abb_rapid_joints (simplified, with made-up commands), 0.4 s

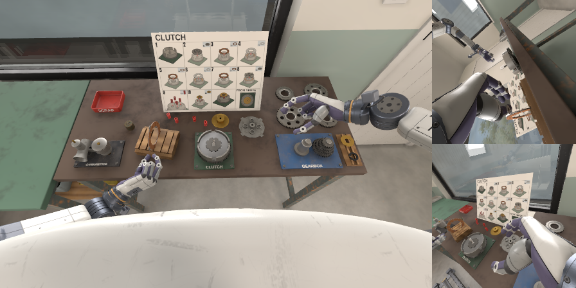R joints 20 75 -44 108 128 -32 -8, 455 -240 201, -19 74 -64, 97 25 0, 65, tips 15 7 125, 24 87 126, 6 87 126, -10 40 66, -21 39 60. L joints 2 60 -67 97 42 50 -91, 396 214 72, 99 -16 0, 16 98 -13, 10, tips 15 -34 125, 23 -59 126, 7 -59 125, -10 -40 66, -21 -39 60. Torso joints 849. Base. Head -1 62. Camera 115 -2 692, 47 -1 -88, -2 -100 0
T_ROB_R: MoveAbsJ [20.4,75.4,-43.7,107.7,127.6,-32.0,-8.0], v10, fine, tool0;
T_ROB_R: g_MoveTo 65.2;
T_ROB_R: Set_thumb [14.8,6.8,124.7];
T_ROB_R: Set_index [24.0,86.8,125.6];
T_ROB_R: Set_middle [5.9,87.1,125.6];
T_ROB_R: Set_ring [-9.6,40.2,66.1];
T_ROB_R: Set_little [-21.5,38.9,59.7];
T_ROB_L: MoveAbsJ [2.1,60.2,-66.7,97.0,42.1,50.3,-90.6], v10, fine, tool0;
T_ROB_L: g_MoveTo 9.6;
T_ROB_L: Set_thumb [15.2,-34.3,124.6];
T_ROB_L: Set_index [23.3,-58.9,125.6];
T_ROB_L: Set_middle [6.5,-58.7,125.2];
T_ROB_L: Set_ring [-9.9,-40.2,65.6];
T_ROB_L: Set_little [-21.3,-38.7,59.8];
Set_torso [849.2];
Set_base [0.0,0.0,0.0];
Set_head [-1.4,61.8];

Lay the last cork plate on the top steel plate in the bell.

T_ROB_R: g_MoveTo 65.7;
T_ROB_R: Set_thumb [14.8,6.7,124.7];
T_ROB_R: Set_index [24.0,86.9,125.6];
T_ROB_R: Set_middle [5.9,87.7,125.9];
T_ROB_R: Set_ring [-9.7,40.2,65.8];
T_ROB_R: Set_little [-21.3,38.9,59.8];
T_ROB_L: MoveAbsJ [7.6,61.3,-66.5,94.9,37.9,44.4,-88.2], v100, fine, tool0;
T_ROB_L: g_MoveTo 9.2;
T_ROB_L: Set_thumb [15.1,-34.5,124.6];
T_ROB_L: Set_middle [6.7,-58.4,125.2];
T_ROB_L: Set_ring [-9.9,-39.3,65.0];
T_ROB_L: Set_little [-21.0,-38.7,59.8];
